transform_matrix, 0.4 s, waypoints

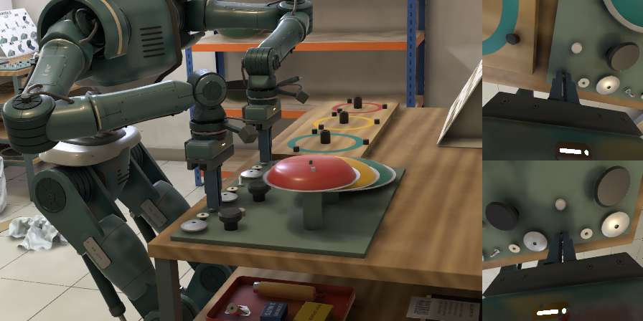R 366 -327 31, 0 0 -100, 0 -100 0, 5. L 366 -27 30, 0 0 -100, 1 -100 0, 5. Base. Camera 869 -1471 461, -35 90 -28, 94 35 -6
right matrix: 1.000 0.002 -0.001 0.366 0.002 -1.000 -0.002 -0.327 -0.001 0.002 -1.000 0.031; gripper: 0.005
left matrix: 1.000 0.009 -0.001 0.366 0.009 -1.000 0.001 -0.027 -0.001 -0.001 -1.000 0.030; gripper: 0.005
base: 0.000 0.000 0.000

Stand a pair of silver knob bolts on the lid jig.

right matrix: 1.000 0.000 0.000 0.367 0.000 -1.000 0.001 -0.326 0.000 -0.001 -1.000 0.036; gripper: 0.000
left matrix: 1.000 0.000 0.000 0.365 0.000 -1.000 0.000 -0.025 0.000 0.000 -1.000 0.036; gripper: 0.000
base: -0.001 0.000 0.000
